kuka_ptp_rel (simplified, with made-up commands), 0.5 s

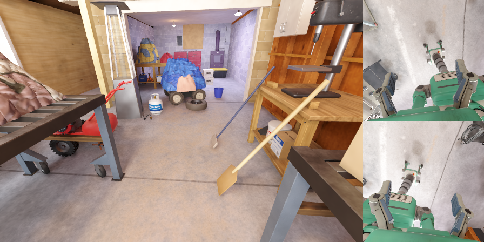R joints 163 7 34 57 -16 -111 26, 436 -187 1457, 0 0 -100, 0 -100 0, 116. L joints 161 4 33 52 -15 -114 25, 439 180 1470, 0 0 -100, 0 -100 0, 116. Torso joints 339. Base. Camera 5052 -275 1344, 88 18 -43, 19 -98 -2

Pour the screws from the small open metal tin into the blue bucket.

R: PTP_REL {A1 -0.39, A2 -0.13, A3 -0.04, A4 -0.45, A5 -0.06, A6 -0.10, A7 -0.14}
L: PTP_REL {A1 -0.41, A2 -0.13, A3 -0.05, A4 -0.49, A5 -0.06, A6 -0.12, A7 -0.14}
SET_base({forward 24.2, left -0.1, turn_left 0.00})
